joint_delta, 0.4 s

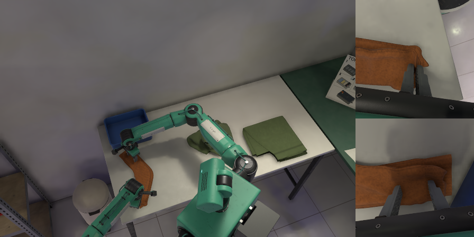R joints 89 18 -98 78 -89 82 -25, 663 -49 18, 1 0 -100, 100 -10 1, 49. L joints 82 41 -92 126 79 -86 -67, 440 127 16, 2 -3 -100, -46 89 -4, 5. Torso joints 528. Base. Camera -149 489 1650, 39 -45 -80, -77 -64 -1

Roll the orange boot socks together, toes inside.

R507501504500506508499501 L505487499488518483502499
